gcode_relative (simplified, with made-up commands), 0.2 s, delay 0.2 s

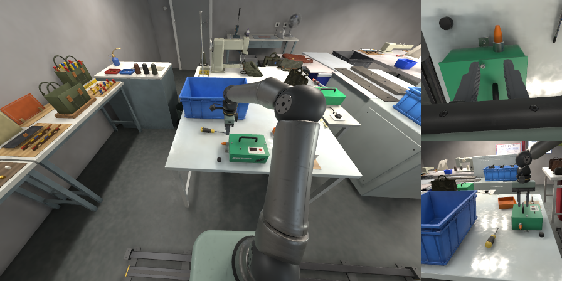R 611 71 163, 0 0 -100, 100 -2 0, 30. Base. Camera 12 152 704, 69 2 -72, 2 -100 0

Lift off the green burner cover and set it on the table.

M100 (base) -0.5 -45.5 0.0
